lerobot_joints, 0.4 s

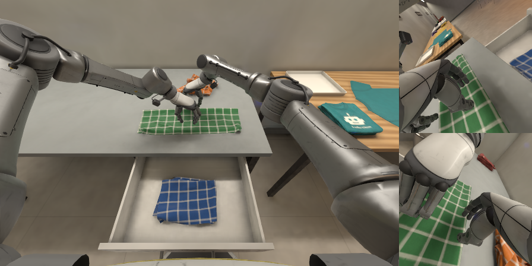R joints 79 19 -64 49 103 -62 -46, 771 37 862, -2 1 -100, 12 99 1, 45, tips 14 20 134, 25 82 135, 7 81 135, -11 82 131. L joints 95 43 -122 80 -11 34 90, 651 55 861, 0 -1 -100, -1 100 -1, 44, tips 14 -21 134, 25 -81 135, 7 -81 136, -11 -81 132. Torso joints 667. Base. Head 0 49. Camera 136 1 1363, 66 0 -75, 0 -100 0
{"right_j1.pos": 78.6, "right_j2.pos": 19.1, "right_j3.pos": -63.5, "right_j4.pos": 49.4, "right_j5.pos": 103.4, "right_j6.pos": -62.0, "right_j7.pos": -46.3, "right_grip.pos": 43, "right_thumb_x.pos": 13.6, "right_thumb_y.pos": 20.2, "right_thumb_z.pos": 134.2, "right_index_x.pos": 24.9, "right_index_y.pos": 81.6, "right_index_z.pos": 135.3, "right_middle_x.pos": 6.6, "right_middle_y.pos": 81.2, "right_middle_z.pos": 135.5, "right_ring_x.pos": -11.5, "right_ring_y.pos": 81.8, "right_ring_z.pos": 131.1, "left_j1.pos": 95.0, "left_j2.pos": 43.3, "left_j3.pos": -122.3, "left_j4.pos": 80.0, "left_j5.pos": -10.7, "left_j6.pos": 34.0, "left_j7.pos": 90.0, "left_grip.pos": 43, "left_thumb_x.pos": 13.6, "left_thumb_y.pos": -20.6, "left_thumb_z.pos": 134.4, "left_index_x.pos": 24.7, "left_index_y.pos": -81.1, "left_index_z.pos": 135.3, "left_middle_x.pos": 6.6, "left_middle_y.pos": -81.2, "left_middle_z.pos": 135.8, "left_ring_x.pos": -11.5, "left_ring_y.pos": -81.5, "left_ring_z.pos": 131.5, "t1.pos": 667.0, "forward.pos": 0.0, "left.pos": 0.0, "turn_left.pos": 0.0, "pan.pos": -0.1, "tilt.pos": 48.6}

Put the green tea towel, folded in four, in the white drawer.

{"right_j1.pos": 78.7, "right_j2.pos": 17.7, "right_j3.pos": -63.6, "right_j4.pos": 48.4, "right_j5.pos": 102.5, "right_j6.pos": -61.3, "right_j7.pos": -46.3, "right_grip.pos": 43, "right_thumb_x.pos": 13.7, "right_thumb_y.pos": 20.8, "right_thumb_z.pos": 134.3, "right_index_x.pos": 25.1, "right_index_y.pos": 80.9, "right_index_z.pos": 135.5, "right_middle_x.pos": 6.5, "right_middle_y.pos": 80.9, "right_middle_z.pos": 135.4, "right_ring_x.pos": -11.4, "right_ring_y.pos": 81.4, "right_ring_z.pos": 131.3, "left_j1.pos": 95.0, "left_j2.pos": 42.4, "left_j3.pos": -122.2, "left_j4.pos": 79.6, "left_j5.pos": -10.6, "left_j6.pos": 33.7, "left_j7.pos": 90.2, "left_grip.pos": 43, "left_thumb_x.pos": 13.4, "left_thumb_y.pos": -20.9, "left_thumb_z.pos": 134.2, "left_index_x.pos": 24.9, "left_index_y.pos": -80.9, "left_index_z.pos": 135.2, "left_middle_x.pos": 6.5, "left_middle_y.pos": -80.7, "left_middle_z.pos": 135.7, "left_ring_x.pos": -11.4, "left_ring_y.pos": -81.6, "left_ring_z.pos": 131.5, "t1.pos": 667.0, "forward.pos": 0.1, "left.pos": 0.0, "turn_left.pos": 0.0, "pan.pos": 0.0, "tilt.pos": 48.6}
